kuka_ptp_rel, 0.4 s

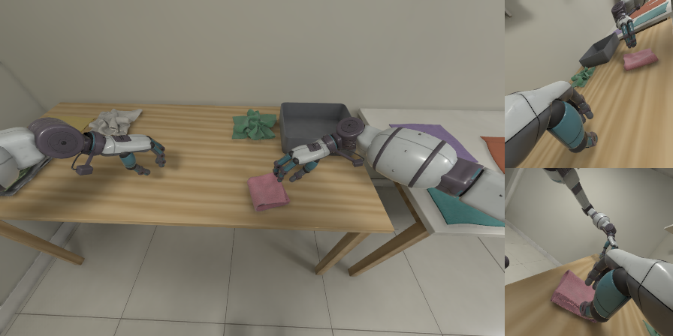R joints 83 52 -71 92 135 -64 -86, 640 -126 857, -10 45 -89, -20 86 46, 38, tips 21 29 153, 30 87 155, 6 88 154. L joints 99 80 -87 115 88 -34 -14, 650 344 905, 13 -6 -99, -70 70 -13, 30, tips 21 -33 153, 30 -83 155, 6 -83 154. Torso joints 443. Base. Head 0 49. Camera 212 0 1395, 66 0 -75, 0 -100 0

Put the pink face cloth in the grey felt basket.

R: PTP_REL {A1 5.09, A2 -0.95, A3 -4.08, A4 5.08, A5 -9.49, A6 2.96, A7 9.83}
R: GRIP(48.3)
R: SET_thumb({thumb_x 0.0, thumb_y -1.7, thumb_z 0.0})
R: SET_index({index_x 0.0, index_y 1.2, index_z 0.0})
R: SET_middle({middle_x 0.0, middle_y 0.9, middle_z 0.0})
L: PTP_REL {A1 -0.06, A2 -0.05, A3 -0.05, A4 -0.03, A5 -0.06, A6 0.04, A7 0.04}
